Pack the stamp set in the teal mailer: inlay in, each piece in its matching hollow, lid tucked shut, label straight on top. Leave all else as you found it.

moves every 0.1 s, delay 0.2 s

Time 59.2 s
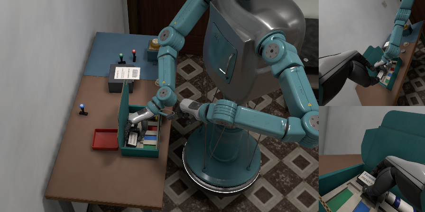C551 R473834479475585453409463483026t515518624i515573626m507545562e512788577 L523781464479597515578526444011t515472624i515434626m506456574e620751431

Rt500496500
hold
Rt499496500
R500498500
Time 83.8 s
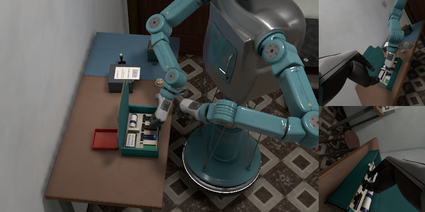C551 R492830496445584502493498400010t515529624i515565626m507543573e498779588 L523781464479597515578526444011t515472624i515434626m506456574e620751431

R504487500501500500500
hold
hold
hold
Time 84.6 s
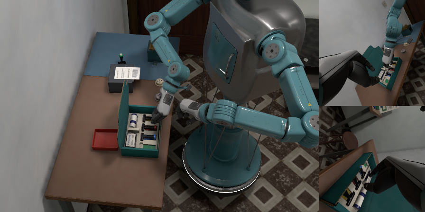C551 R494821498447585504490498401018t515524624i516570626m507544574e496776589 L523781464479597515578526444011t515472624i515434626m506456574e620751431

R486486543496520488500
R483488546495521488500
R482490546493521489500
R481492546491521489500e497502546
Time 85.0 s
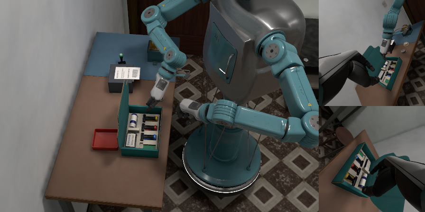C551 R489815516464593511462496408031t515515624i515579626m507544574e492776602 L523781464478597515578526444011t515472624i515434626m506456574e620751431

R480494547490520489500e500500550
R479494547489519489500e504499553
R479495547487518489500e509498556
R479497546485517490500e514495558
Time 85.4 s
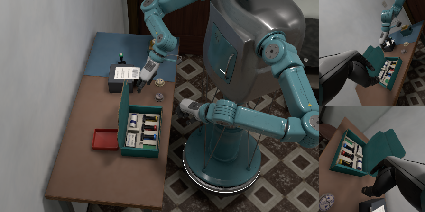C551 R481812536483598504436492424031t515515624i515579626m507544574e492777624 L523781464478597515578526444011t515472624i515434626m506456574e620751431

R478498545484516490500
R478499545483515490500
R479501545482514491500
R480502546482514492500
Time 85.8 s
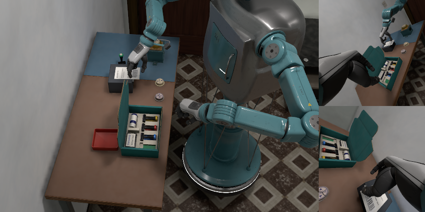C551 R472811554497599483418488444031t515515624i515579626m507544574e500773649 L523781464478597515578526444011t515472624i515434626m506456574e620751431

R480504547482515492500
R481505548482516492500
R483507548483516492500
R485509549483517493500
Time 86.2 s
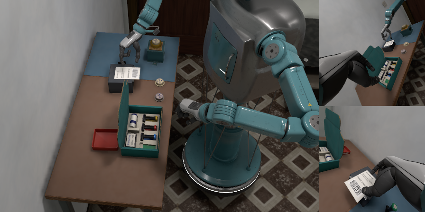C551 R464812573502590457406487468031t515515624i515579626m507544574e512763670 L523781464478597515578526444011t515472624i515434626m506456574e620751431

R486511550483518493500
R487512549484517493500
R489514542486515494500
R492517534488514495500
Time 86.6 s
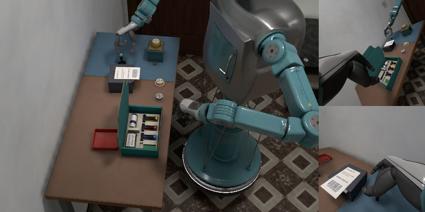C551 R457816594498577437400493495031t515515624i515579626m507544574e521751679 L523781464478597515578526444011t515472624i515434626m506456574e620751431

R495519525490512496500e506505502
R497519514493508497500e506515500
R498514505496504499500
R499507501
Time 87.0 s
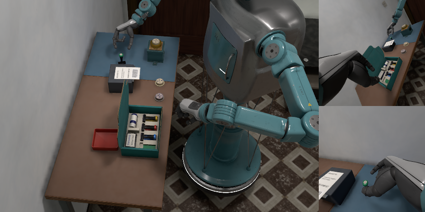C551 R454823605491568427401500511031t515515624i515579626m507544574e524753681 L523781464478597515578526444011t515472624i515434626m506456574e620751431

R500502500500501500500
hold
hold
R499506495t500506500i500495500
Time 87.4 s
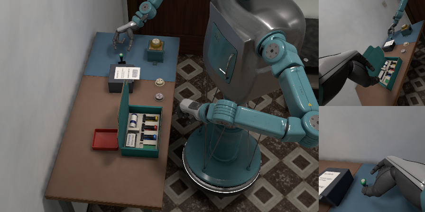C551 R453825605490567426401500513031t515515624i515579626m507544574e525755681 L523781464479597515578526444011t515472624i515434626m506456574e620751431

R498512491
R498515489t500506500i500495500
R499516489t500504500i500494500
R499513490t500503500i500494500
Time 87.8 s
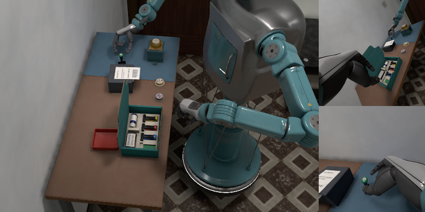C551 R453829602490567426401500513024t515520624i515574626m507544574e524761679 L523781464479597515578526444011t515472624i515434626m506456574e620751431

R499509493t500503500i500494500
R499505497t500504500i500494500
R500502499i500494500
Rt500504500i500494500
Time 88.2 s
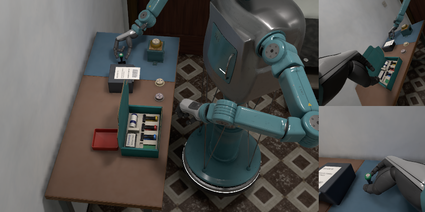C551 R452833599490567426401500513016t516524624i516567626m507544574e524766677 L523781464479597515578526444011t515472624i515434626m506456574e620751431

Rt499504500i500494500
Rt499504500i500494500
Rt500504500i501493500
Rt500504500i501493500
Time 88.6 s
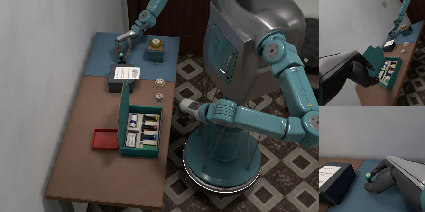C551 R453833599490567426401500513008t515529624i516560626m507544574e524766677 L523781464479597515578526444011t515472624i515434626m506456574e620751431

Rt500505500i501493499
Rt500503499i500495498
Rt501508497i501491496m500500498
Rt501513496i502487495m500500497
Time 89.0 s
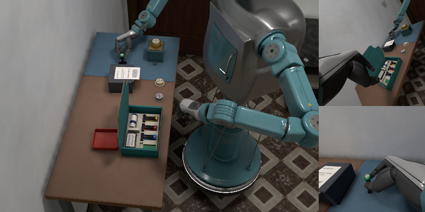C551 R453833599490567426401500513004t515530625i516555626m507544574e524766677 L523781464479597515578526444011t515472624i515434626m506456574e620751431

Rt501514496m500500497
Rt501514496i502487495m500500497
Rm500500497
R500498500500499500500m500500497
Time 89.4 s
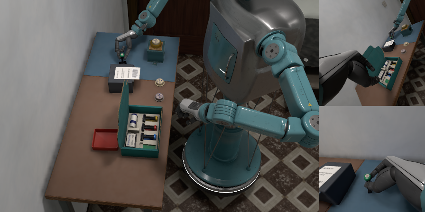C551 R453833599490567426401500513003t515531624i516555626m507544570e524766677 L523781464479597515578526444011t515472624i515434626m506456574e620751431

R500490499m500500497
R501480497501499500500
R503468492503498501500m500500497
R506460485506495502500
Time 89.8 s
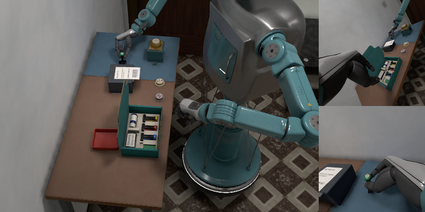C551 R453829598491567427401500512003t515531624i516554626m507544567e523762678 L523781464479597515578526444011t515472624i515434626m506456574e620751431

R511460475509491503500
R515465466511488504500t502514496m500501498
R518473459513485505500
R520480455514483506500
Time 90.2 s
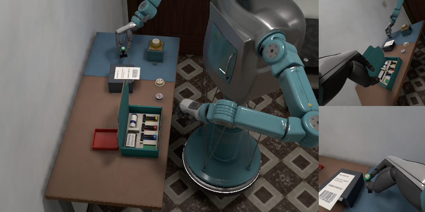C551 R457813589495575435400494500003t515531624i516554626m507544564e519753678 L523781464479597515578526444011t515472624i515434626m506456574e620751431

R521487453513482507500
R521491451512481507500
R520495451511480507500
R519498450509480508500
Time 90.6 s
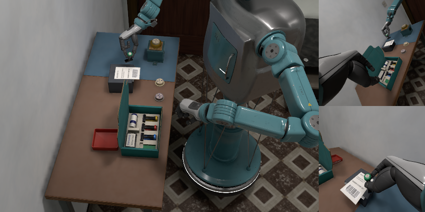C551 R467807569502587450405487473003t515531624i516554626m507545563e511762670 L523781464479597515578526444011t515472624i515434626m506456574e620751431

R518501450508480508500e475520461
R518502450508480508500e475516458
R518504450507480509500e478514456
R517506450507481509500
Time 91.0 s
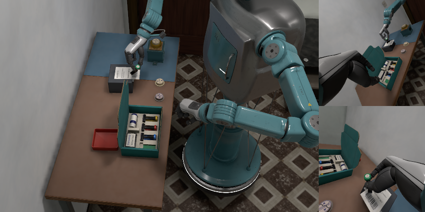C551 R475807548505593463419482444003t515531624i516554626m507545563e500771653 L523781464479597515578526444011t515472624i515434626m506456574e620751431

R515507451506483509500
R515508450505484510500
R514509450504485511500
R513510450504486511500e492504451
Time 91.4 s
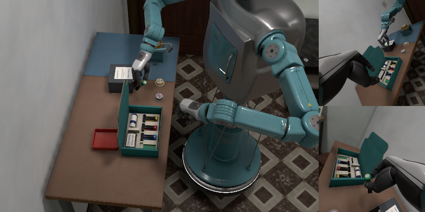C551 R482811527500596473440478423003t515531624i516554626m507545563e494776632 L523781464479597515578526444011t515472624i515434626m506456574e620751431

R511510450504487511500
R510510450503489512500
R509511450502491513500
R508513450502492513500
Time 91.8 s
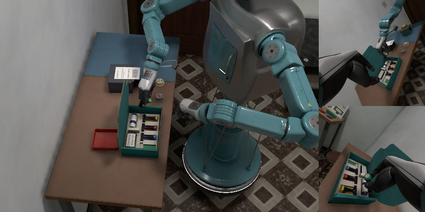C551 R487815506488597478460475412003t515531624i516554626m507545563e492778611 L523781464479597515578526444011t515472624i515434626m506456574e620751431

R507514450502493513500
R506515451501494513500e516501452
R504517454500496513500e519501455
R503518459500497512500
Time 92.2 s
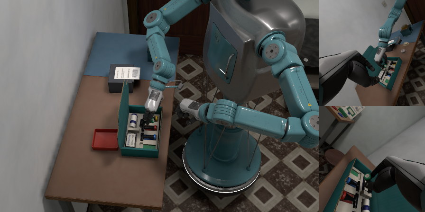C551 R490821484472594479475471407003t515531624i516554626m507545563e498779589 L523781464479597515578526444011t515472624i515434626m506456574e620751431

R502518472500498509500
R501515484499499505500
R500510494
hold
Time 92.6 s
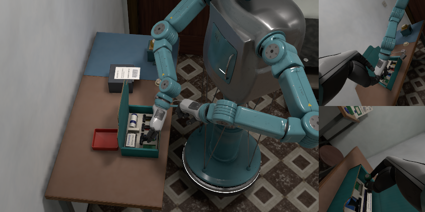C551 R490828471460589478482469407003t515531624i516554626m507545563e506781576 L523781464479597515578526444011t515472624i515434626m506456574e620751431

hold
hold
R497506501501501499500
R496511501503501498500
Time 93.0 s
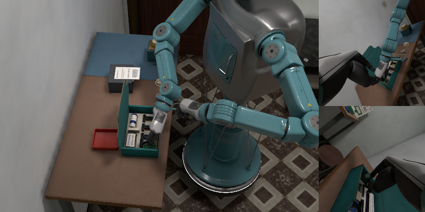C551 R490829471460589477482468407003t515531624i516554626m507545563e507781576 L523781464478597515578526444011t515472624i515434626m506456574e620751431

R497513500
R498511500
R499509501
R500506501
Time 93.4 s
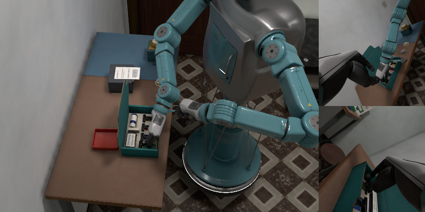C551 R489834471461590480481471406003t515531624i516554626m507545563e508782575 L523781464479597515578526444011t515472624i515434626m506456574e620751431

R500504500
hold
R500500500
hold
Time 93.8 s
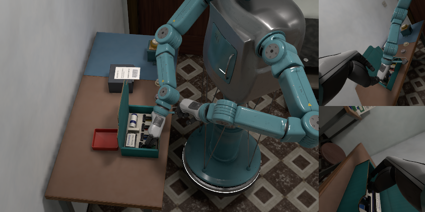C551 R489836471461590480481471406003t515531624i516554626m507545563e509783575 L523781464479597515578526444011t515472624i515434626m506456574e620751431

Rt502511497i502491497
Rt501504499i501497499
Rt500499500i500501500
hold
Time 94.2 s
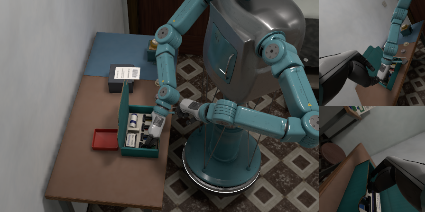C551 R489835471461590480481471406004t515531624i517555626m507545563e509783575 L523781464479597515578526444011t515472624i515434626m506456574e620751431

Rt500498500i500501500
Rt500498500i500502500
Rt500495500i499507500m500500502
Rt500494500i499509499m500501504
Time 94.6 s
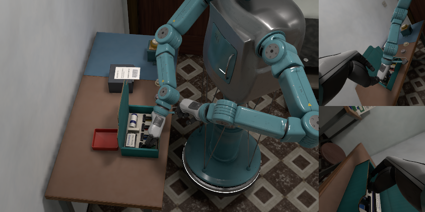C551 R489835471461590480481471406007t515528624i516557626m507545563e509783575 L523781464479597515578526444011t515472624i515434626m506456574e620751431

Ri499507500m500500505
Rt500496500m500497505
Rm499498505
Rm499500505
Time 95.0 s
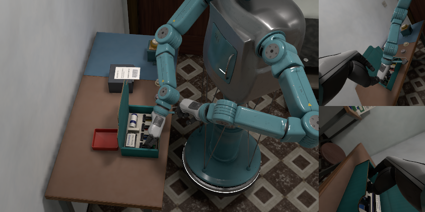C551 R489835471461590480481471406014t515525624i516564625m507544568e509783575 L523781464479597515578526444011t515472624i515434626m506456574e620751431

R500499500
R501493500t501497501m500500502
R502485500t501498501m500500502
R503479500t500503500m500500501
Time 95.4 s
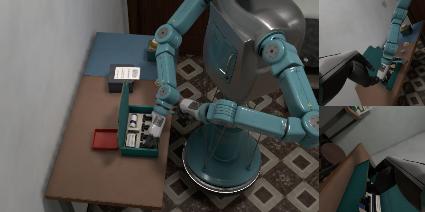C551 R489834471461590480481471406017t515523624i515565626m506544573e508782575 L523781464479597515578526444011t515472624i515434626m506456574e620751431

R504477501t500505500e491489502
R504479501t500506500
R504484501
R502491501
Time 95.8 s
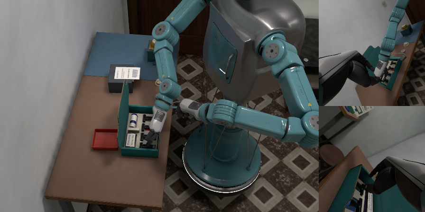C551 R491825472461590480481471406013t515526625i515565626m506543574e505779576 L523781464478597515578526444011t515472624i515434626m506456574e620751431

hold
R500500500
hold
R501499500t500498500i500502500 L499500500501499499500t500502500i500499499
R503492502500502498500 L494500500504496496500
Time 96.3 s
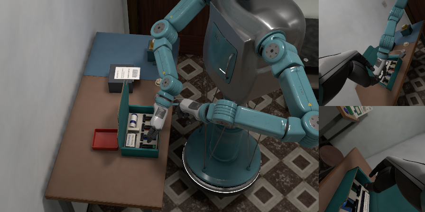C551 R491823472461590480481471406011t516528625i515565626m506543574e504778576 L523781464479597515578526444011t515472624i515434626m506456574e620751431

R505483507499504496500e490491505 L488499501507493493500i500498500
R504476518497507490500e482488515 L483498502511490490500
R501473529495510484500e481493526 L480499502515487487500
R498473536494512481500e483500535 L478499502517485487500
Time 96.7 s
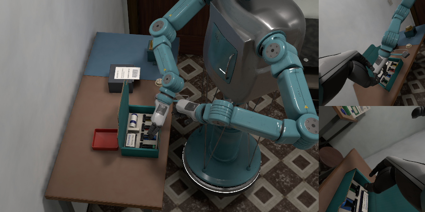C551 R493817475467592480473471408014t515527625i515567626m506544574e500775579 L519781464486596523586524454014t515473624i515433626m506456574e614756430

R495476540493512479500e485504540 L479499501517485489500
R492478542492511478500e490509545 L479500501518486490500
R490478544491510478500e493509548 L480500501519486491500
R488478546491508478500 L480500501519485493500
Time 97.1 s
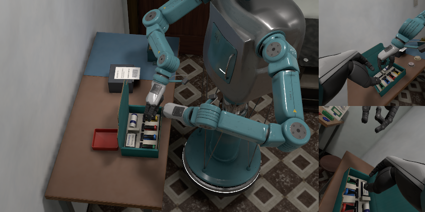C551 R492806492492596474450473418014t515526625i515567626m506544574e494777596 L510780465495589546596516479014t515473624i515432626m506456574e604761431

R486478547491507478500 L480501502519485494500
R482479547490506478500 L481501502520486495500
R479481546489506478500 L481501502521486497500
R475482544488506479500 L481501501521485499500
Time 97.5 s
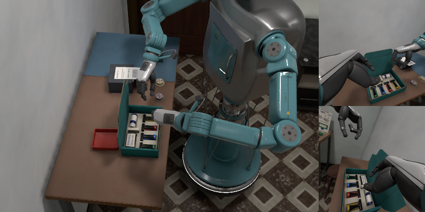C551 R487796511518590460434481427014t515526625i515567626m506544574e492777619 L501780467491572569600509504014t515473624i515432626m506456574e600765433

R471484541488507480500 L482501502521485500500
R465486538487508481500 L482502502520485501500
R462489535486509482500 L483502503520486502500
R460490533485510484500 L486501503517488502500
